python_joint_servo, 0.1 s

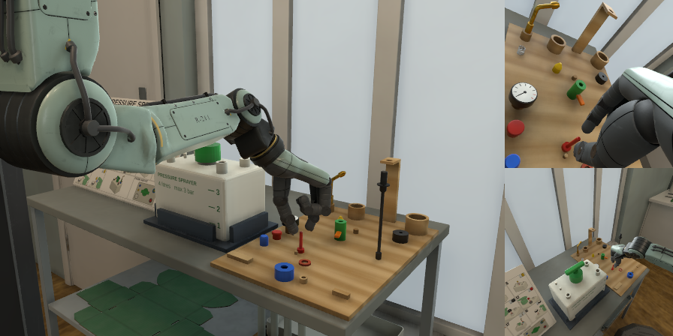R joints -64 -10 102 -29 -62 48, 335 346 70, 5 2 -100, 92 38 6, 5, tips 20 38 148, 21 73 150, 8 53 89, -13 48 80. Torso joints 813. Base. Camera 301 -458 385, -7 97 -24, 100 7 -1
arm.servo_j([-1.110, -0.174, 1.776, -0.500, -1.089, 0.834])
arm.gripper.move(0.005)
arm.move_thumb(0.020, 0.038, 0.148)
arm.move_index(0.021, 0.073, 0.150)
arm.move_middle(0.008, 0.053, 0.089)
arm.move_ring(-0.013, 0.048, 0.080)
torso.move(0.813)
base.move(0.000, 0.000, 0.000)

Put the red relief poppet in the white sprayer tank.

arm.servo_j([-1.116, -0.166, 1.729, -0.513, -1.059, 0.862])
arm.move_middle(0.008, 0.052, 0.089)
